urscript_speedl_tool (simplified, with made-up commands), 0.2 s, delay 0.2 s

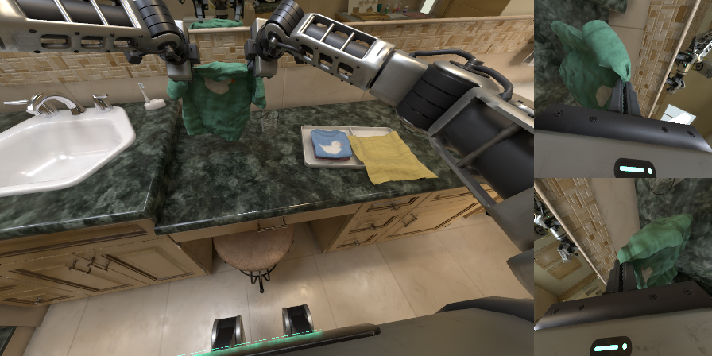R -44 198 600, -37 55 75, 6 82 -57, 3. L -217 197 569, -14 58 80, -1 -81 59, 4. Base. Head -8 50. Camera 520, 0 77 64, 100 0 0

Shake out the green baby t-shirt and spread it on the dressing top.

right: speedl(in_tool([0.014, 0.116, 0.020, -0.12, -0.03, 0.01]), a=5)
right: rq_move(253)
left: speedl(in_tool([-0.008, -0.114, 0.029, 0.16, -0.02, -0.02]), a=5)
left: rq_move(255)
set_base([0.000, 0.000, 0.00])
set_head([0.00, 0.00])
